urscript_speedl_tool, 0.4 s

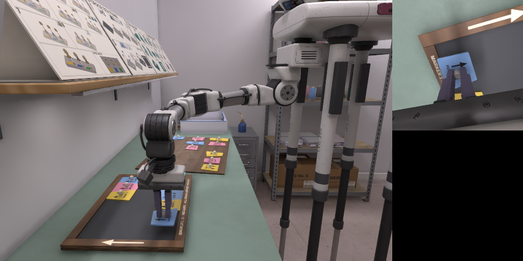R -86 353 574, 0 100 0, -100 0 6, 12. Base. Camera 410, 0 23 97, 100 1 0

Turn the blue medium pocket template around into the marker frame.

speedl(in_tool([0.039, -0.004, 0.005, 0.01, -0.01, -0.07]), a=5)
rq_move(255)
set_base([0.000, 0.000, 0.000])
